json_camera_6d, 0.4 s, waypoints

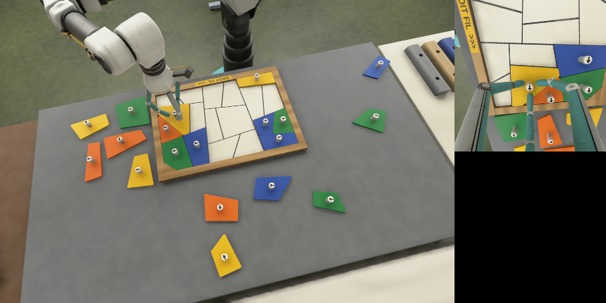R -173 -126 775, 4 41 91, -38 85 -37, 29, tips 0 -20 199, 18 10 199, -18 10 200. Base. Camera 700, -4 -38 -92
{"arm": {"position": [-0.173, -0.126, 0.775], "rotation": [0.926, 0.327, -0.189, -0.376, 0.852, -0.365], "gripper": 0.029, "thumb": [0.000, -0.020, 0.199], "index": [0.018, 0.010, 0.199], "middle": [-0.018, 0.010, 0.200]}, "base": [0.000, 0.000, 0.000]}

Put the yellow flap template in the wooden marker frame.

{"arm": {"position": [-0.221, -0.132, 0.750], "rotation": [0.820, 0.508, -0.263, -0.570, 0.761, -0.310], "gripper": 0.028, "thumb": [0.000, -0.020, 0.199], "index": [0.017, 0.010, 0.199], "middle": [-0.018, 0.010, 0.200]}, "base": [0.000, 0.000, 0.000]}
